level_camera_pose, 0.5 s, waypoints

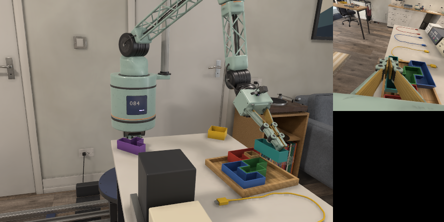R 416 340 840, 29 57 -77, -93 0 -36, 1. Camera 455, 1 26 96, 100 -3 0
R604585460529557423407500464001

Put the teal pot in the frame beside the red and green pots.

R604588460529557424407500464000
